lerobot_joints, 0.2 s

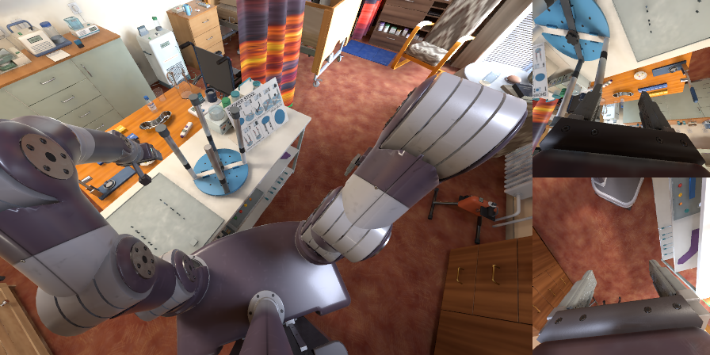R joints 58 -9 29 117 -1 44 0, 202 -419 391, -1 0 -100, 85 53 -1, 94. L joints 13 2 24 111 1 11 -10, 482 285 410, 51 11 -85, -9 99 8, 64. Torso joints 868. Base. Camera 5 -19 927, 48 -14 -87, -27 -96 0
{"right_j1.pos": 58.0, "right_j2.pos": -9.4, "right_j3.pos": 28.8, "right_j4.pos": 116.8, "right_j5.pos": -0.6, "right_j6.pos": 44.3, "right_j7.pos": 0.3, "right_grip.pos": 100, "left_j1.pos": 13.1, "left_j2.pos": 1.9, "left_j3.pos": 24.5, "left_j4.pos": 111.1, "left_j5.pos": 1.3, "left_j6.pos": 10.9, "left_j7.pos": -10.1, "left_grip.pos": 69, "t1.pos": 867.5, "forward.pos": 0.0, "left.pos": 0.0, "turn_left.pos": 0.0}

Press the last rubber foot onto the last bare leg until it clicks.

{"right_j1.pos": 58.0, "right_j2.pos": -9.5, "right_j3.pos": 28.9, "right_j4.pos": 116.8, "right_j5.pos": -0.5, "right_j6.pos": 44.2, "right_j7.pos": 0.2, "right_grip.pos": 100, "left_j1.pos": 16.6, "left_j2.pos": 0.5, "left_j3.pos": 29.3, "left_j4.pos": 117.2, "left_j5.pos": 0.6, "left_j6.pos": 2.4, "left_j7.pos": -13.6, "left_grip.pos": 69, "t1.pos": 867.5, "forward.pos": 0.0, "left.pos": 0.0, "turn_left.pos": 0.0}
